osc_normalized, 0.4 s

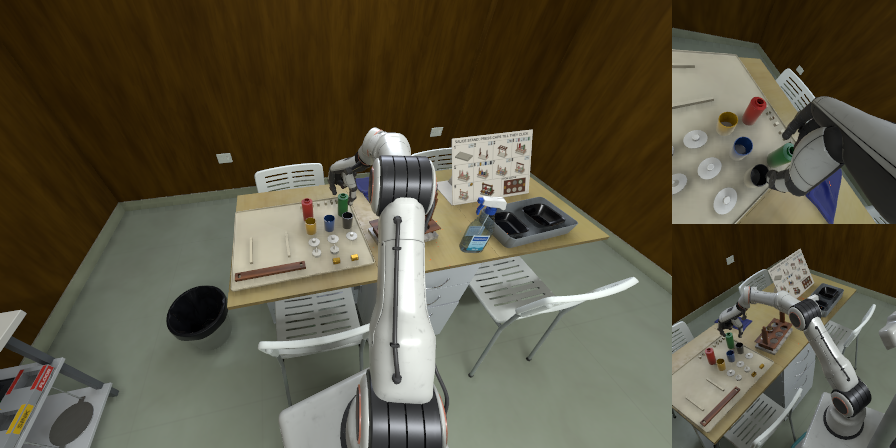R 773 -240 152, -2 1 -100, 95 31 -2, 45, tips 21 21 177, 22 112 178, 9 62 106, -14 56 93, -31 55 84. Base. Head -24 43. Camera 18 122 794, 66 -29 -69, -40 -91 0

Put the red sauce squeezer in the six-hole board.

[0.291, 0.460, 0.001, 0.000, 0.000, 0.000, 0.34, 0.000, 0.000, 0.000, 0.000, 0.000, 0.000, 0.000, 0.000, 0.000, 0.000, 0.000, 0.000, 0.000, 0.000, 0.000, 0.000, 0.000, 0.000, 0.000, 0.000]
